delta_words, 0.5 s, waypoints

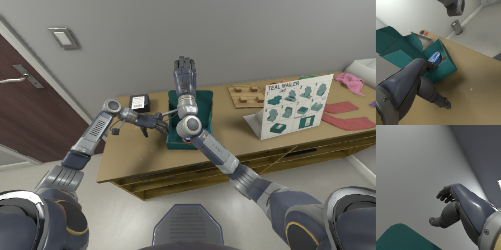R -24 257 478, 2 21 98, -14 -97 21, 58, tips 15 10 125, 21 83 125, 4 84 125, -13 83 122, -28 86 109. L -166 547 381, 23 97 1, -97 23 -1, 96, tips 15 12 123, 21 -106 124, 4 -111 124, -13 -107 121, -28 -105 102. Base. Head -1 51. Camera 1414, 0 78 63, 100 0 0

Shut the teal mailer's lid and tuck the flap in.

R left 43 down 14 away 6 tipaway 0 open 1t500500500i500500500m500500500r500500500l500499500 L left 2 down 15 tipleft 1 close 3t500500500i500501501m500509502l500500500 B500500500
